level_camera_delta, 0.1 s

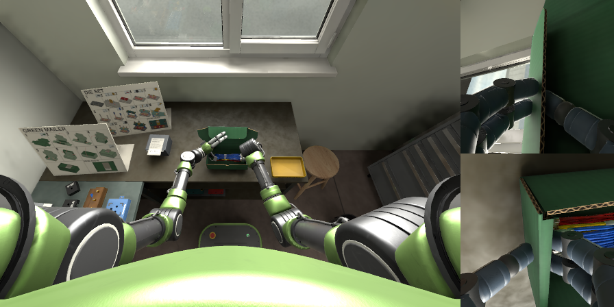R 102 882 437, -24 93 27, -97 -23 -6, 4, tips 0 -10 144, 12 11 147, -12 11 146. L -32 766 515, 80 -29 52, 0 87 48, 0, tips 0 8 142, 12 -7 143, -12 -9 147. Base. Head 0 62. Camera 1689, 0 88 47, 100 0 0

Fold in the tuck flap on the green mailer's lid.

R500499501500500500496t500523488i500479490m500480490 L501500495486501500500t500488493i500501499m500532480 B500500500
